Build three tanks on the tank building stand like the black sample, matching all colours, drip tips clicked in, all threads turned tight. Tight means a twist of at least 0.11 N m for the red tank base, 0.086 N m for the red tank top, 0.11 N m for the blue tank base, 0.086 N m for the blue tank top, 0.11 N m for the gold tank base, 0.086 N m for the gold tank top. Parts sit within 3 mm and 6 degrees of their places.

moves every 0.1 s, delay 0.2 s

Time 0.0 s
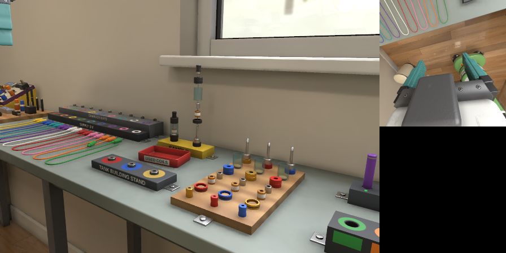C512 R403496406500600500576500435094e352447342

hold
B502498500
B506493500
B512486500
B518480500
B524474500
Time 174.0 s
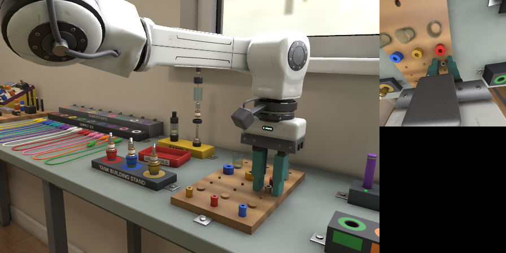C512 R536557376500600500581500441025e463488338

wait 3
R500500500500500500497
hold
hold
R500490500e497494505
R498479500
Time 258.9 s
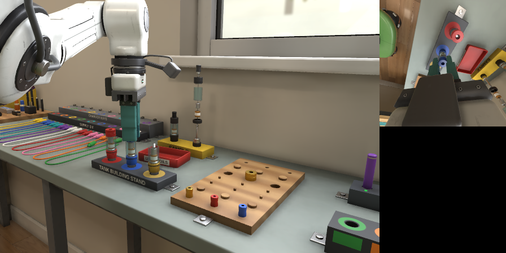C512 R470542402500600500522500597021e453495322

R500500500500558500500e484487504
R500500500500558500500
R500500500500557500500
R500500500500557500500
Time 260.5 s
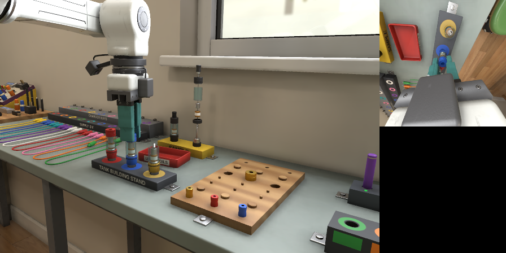C512 R470542403500600500458500409021e434473329

R500500499500558500508
R500499499500554500500
R500499500500534500500
R500499501500513500500
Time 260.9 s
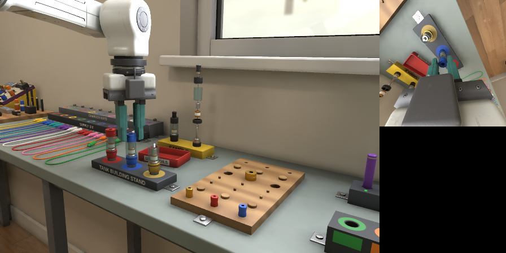C512 R470542402500600500405500469031e431468331

hold
hold
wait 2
R500500499500477500500e501502499
R500500499500454500500
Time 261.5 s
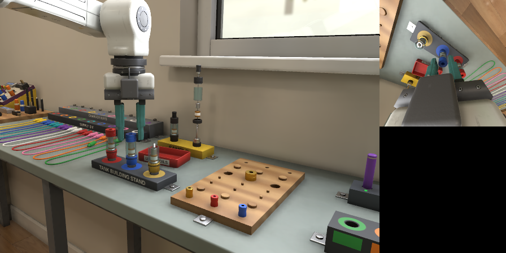C512 R470542403500600500402500480029e431468331

R500500500500443500500
R500499501500442501500
R500499500500442501500e505511496
R500500500500442501500
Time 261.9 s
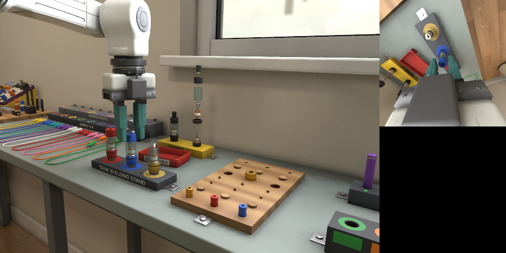C512 R470542402500600500433500426029e433472329

R500500500500442500500
R500500499500442500500
R500500500501443501500e506513495
R500500500500443501500
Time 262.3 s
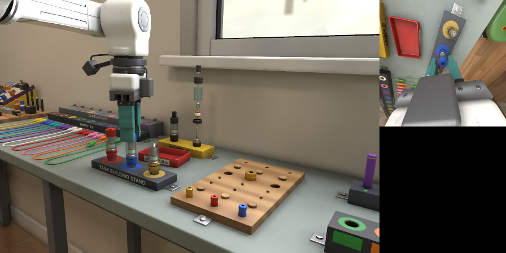C512 R470542403500600500510500401029e436478327

R500500500500442500500
R500499500500442500500
R501500500500442501500e510513495
R501500500500442501500
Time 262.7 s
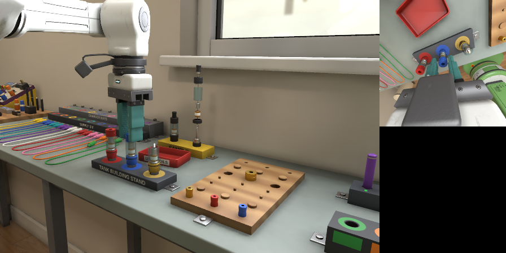C512 R470542402500600500581500441029e440484325

R500500500500443500500
R500499499500443500500
R500500499500442501500e512512495
R500500500500442501500
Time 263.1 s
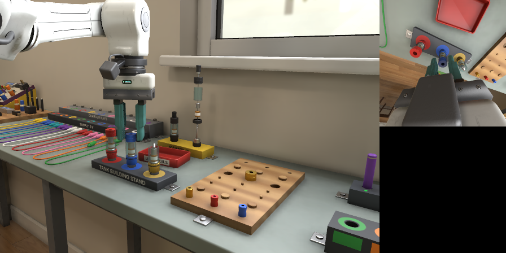C512 R470542403500600500598500520029e445490323

R500500500501442500500
R500499500501443500500e514511496
R500500500500443501500
R500499500500442501500
